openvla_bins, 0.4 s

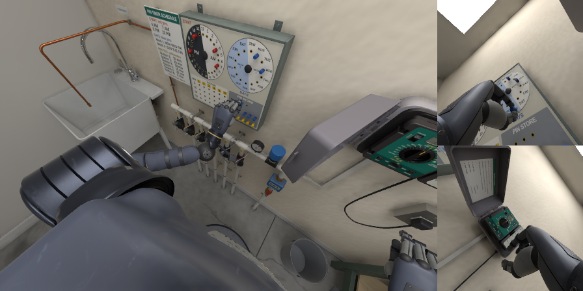R 447 233 363, 65 -38 66, -5 -89 -46, 11, tips 15 28 125, 16 64 125, 6 44 75, -10 40 66, -21 39 60. L 81 -156 562, 60 -65 46, 0 58 82, 1, tips 15 -35 124, 16 -57 125, 7 -44 64, -10 -42 57, -22 -41 51. Base. Head 36 55. Camera 1515, 0 -57 -82

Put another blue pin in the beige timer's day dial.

128 128 128 128 128 128 28 128 128 128 128 128 128 128 128 128 128 128 128 128 128 128 146 102 89 129 128 129 0 128 128 128 128 128 128 128 127 127 128 127 127 128 128 128 128 128 128 128 128
